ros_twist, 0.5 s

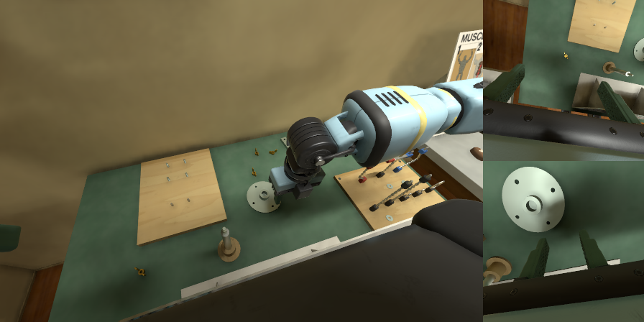R 387 -202 63, 0 0 -100, -2 -100 0, 47. L 302 222 349, 25 1 -97, 0 -100 -1, 110. Base. Head -16 52. Camera 206 -21 506, 59 -17 -79, -28 -96 0

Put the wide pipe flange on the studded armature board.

right_twist: {linear: {x: 0.091, y: 0.072, z: -0.037}, angular: {x: 0.01, y: -0.01, z: -0.32}}
right_gripper: {position: 0.047}
left_twist: {linear: {x: 0.000, y: 0.000, z: 0.000}, angular: {x: 0.00, y: 0.00, z: 0.00}}
left_gripper: {position: 0.110}
cmd_vel: {linear: {x: 0.000, y: 0.000}, angular: {z: 0.000}}
head: {pan: 0.00, tilt: 0.00}
